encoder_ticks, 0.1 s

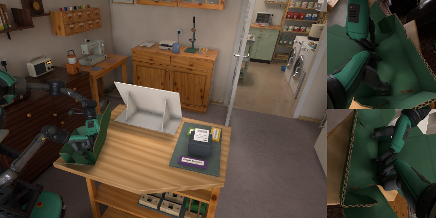R joints 46 35 -46 116 25 -75 -3, 537 -89 44, 39 -30 -87, 65 76 3, 0, tips 13 41 124, 24 52 124, 6 54 125, -10 43 56, -22 42 51. L joints 78 35 -76 86 94 -58 -44, 543 30 17, 11 0 -99, -8 100 -1, 79, tips 15 0 124, 20 -93 125, 4 -94 125, -13 -95 122, -25 -95 107. Torso joints 230. Base. Camera 801 -950 791, 11 86 -49, 99 -11 3
2577,2442,1521,3373,2335,1190,2011,0,13,41,124,24,52,124,6,54,125,-10,43,56,-22,42,51,2941,2442,1180,3021,3120,1386,1546,79,15,0,124,20,-93,125,4,-94,125,-13,-95,122,-25,-95,107,230,0,0,2048

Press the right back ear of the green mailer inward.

2587,2406,1518,3346,2315,1148,2058,0,24,71,109,21,40,119,5,38,117,-10,43,56,-22,42,51,2917,2439,1180,3000,3131,1402,1515,65,17,-9,126,23,-91,126,4,-94,125,-13,-95,122,-33,-100,105,228,0,0,2048
